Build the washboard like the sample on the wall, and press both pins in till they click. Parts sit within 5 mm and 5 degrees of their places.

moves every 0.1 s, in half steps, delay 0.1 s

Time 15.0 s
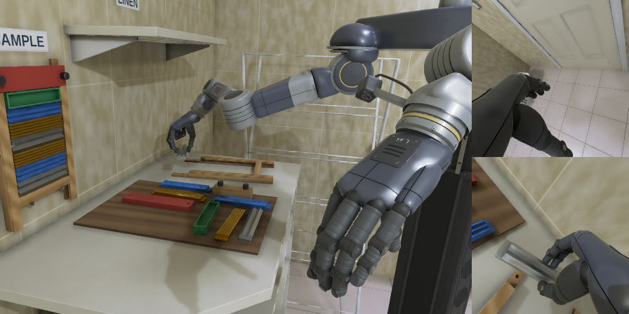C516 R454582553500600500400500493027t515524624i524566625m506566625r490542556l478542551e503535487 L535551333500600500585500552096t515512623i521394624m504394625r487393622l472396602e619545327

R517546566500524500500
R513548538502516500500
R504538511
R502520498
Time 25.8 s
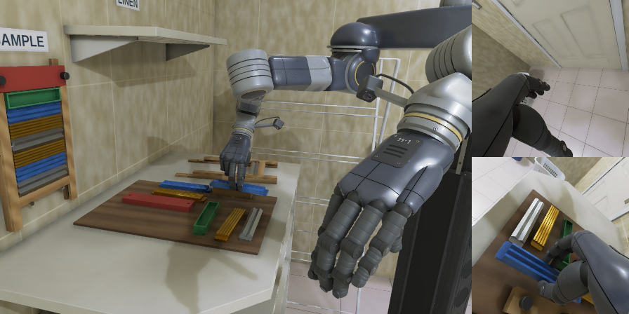C516 R504587488500600500468500405027t515525624i524566626m506567625r490540559l479540553e507509446 L535551332500600500585500552096t515512623i521394624m504394625r487393622l472396602e619545327

R464480573498536500500r500501499l500501499
R462488573500534500500
R461492571500534500500
R463496569500536500500r499501499l500501499e487492553
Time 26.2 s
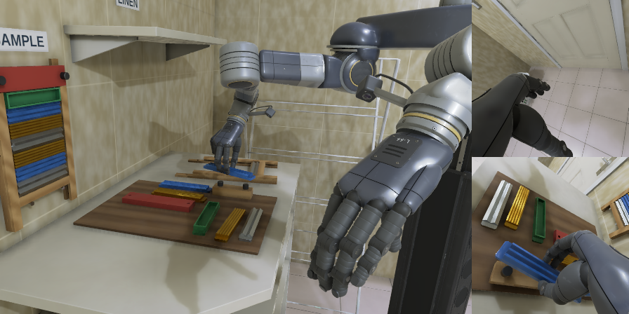C516 R495582503500600500445500417027t515525624i524566626m506567625r490541557l478541552e502506459 L535551333500600500585500552096t515512623i521394624m504394625r487393622l472396602e619545327

R463498571502536502500e490492548
R463498571502536502500e492492548
R463498571500536500500
R463500571500536500500
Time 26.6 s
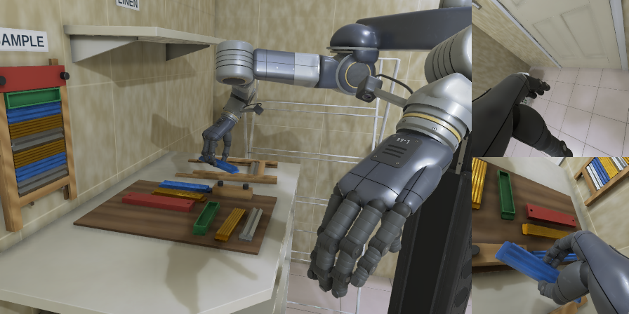C516 R487582519500600500424500435027t515525624i524566626m506567625r490542556l478542551e499504470 L535551333500600500585500552096t515512623i521394624m504394625r487393622l472396602e619545327

R465500571502534502500e498498537
R463496569502534502500e498498539
R463496569500536500500e499500533
R463500571500536502500e500502536
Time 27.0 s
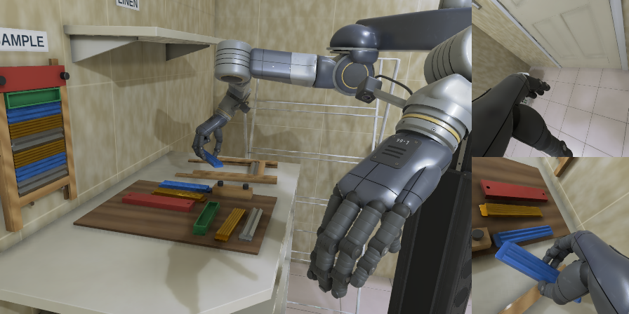C516 R478582535501600500409500458027t515525624i524566626m506567625r490542556l478542551e498504480 L535551333500600500585500552096t515512623i521394624m504394625r487393622l472396602e619545327

R465502571502536502500e501508530
R463502571502534500500e501510532
R463510569500534500500e503512532
R465516569502536502500e504514534
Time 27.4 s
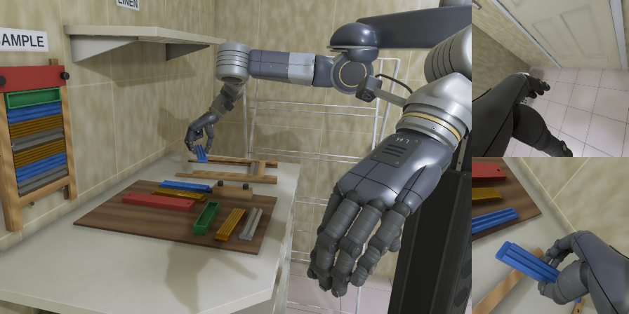C516 R469582551501600499401501485027t515525624i524566626m506567625r490542556l478542551e498506489 L535551333500600500585500552096t515512623i521394624m504394625r487393622l472396602e619545327

R468530564502532502500
R471542554502528502500
R485546531500518502500
R497540509
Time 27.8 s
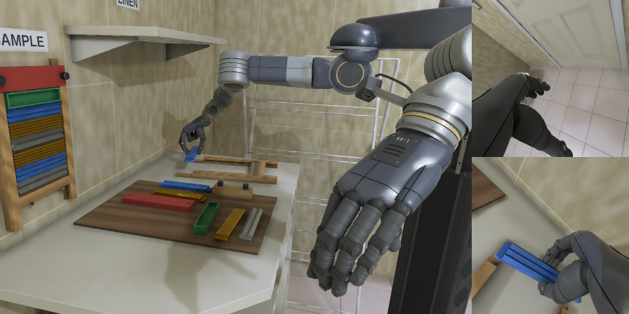C516 R461589566500600500400500510027t515525624i524566626m506567625r490542556l478542551e500511497 L535551333500600500585500552096t515512623i521394624m504394625r487393622l472396602e619545327

R502522500502500500500
hold
hold
hold
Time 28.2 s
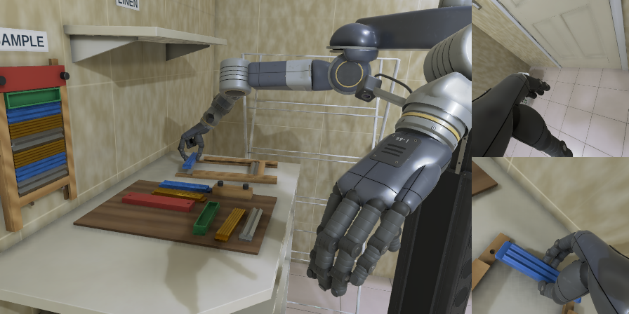C516 R460595567500600500401500512027t515525624i524566626m506567625r490542556l478542551e500515498 L535551333500600500585500552096t515512623i521394624m504394625r487393622l472396602e619545327

R506508497496500503500
R510520496494502503500e502504514
R510522498496502503500
R506516499
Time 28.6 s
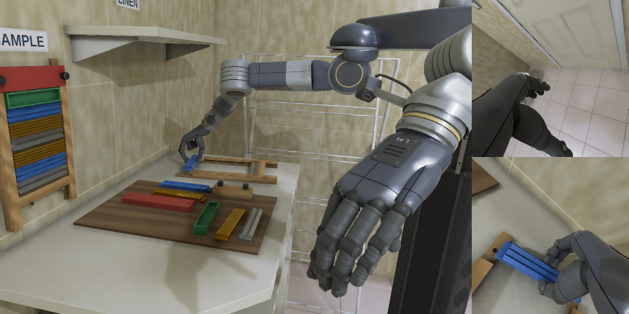C516 R461597567499600498401500513027t515525624i524566626m506567625r490542556l478542551e501516500 L535551333500600500585500552096t515512623i521394624m504394625r487393622l472396602e619545327

R508510499
R510504496
R514500498
R518500497
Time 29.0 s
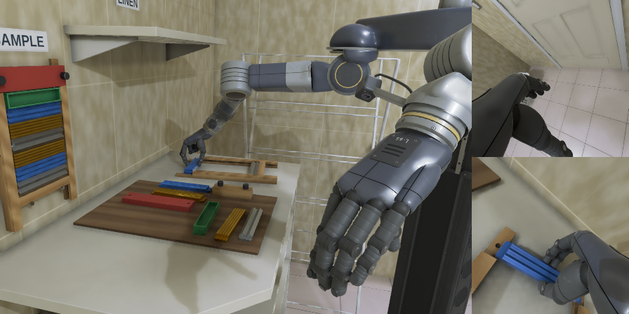C516 R462600566499600497401499513027t515525624i524566626m506567625r490542556l478542551e501517500 L535551333500600500585500552096t515512623i521394624m504394625r487393622l472396602e618545327

R526500496
R536500496
R548498494
R558498492t502517496i498490497m500493498r500501500e499494496
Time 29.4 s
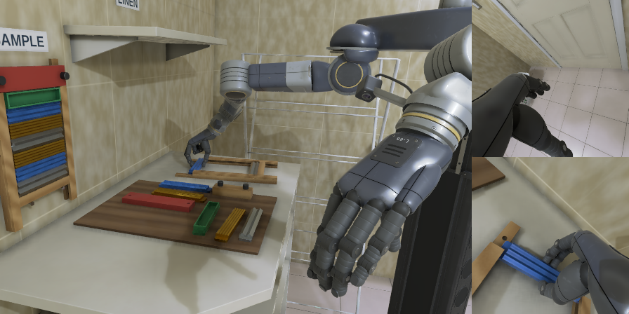C516 R467600566498600498401499513027t515525624i524566626m506567625r490542556l478542551e500517499 L535551333500600500585500552096t515512623i521394624m504394625r487393622l472396602e618545327

R559498492e500494500
R560500494e500498500
R560498494e501500504
R559498492e501500508
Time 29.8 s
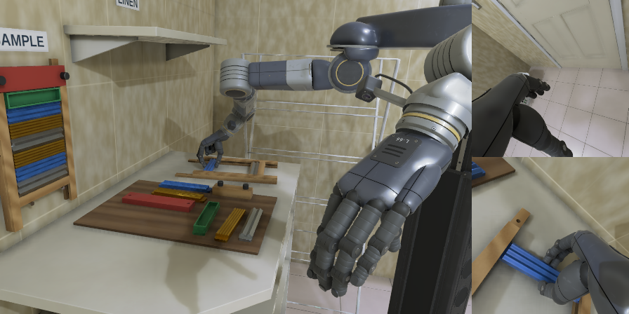C516 R480600564498600498401499513027t515525624i523566626m506567625r490543556l478542551e500516499 L535551333500600500585500552096t515512623i521394624m504394625r487393622l472396602e619545327

R558498492e501500508
R559498492e501500506
R560498494
R556498495
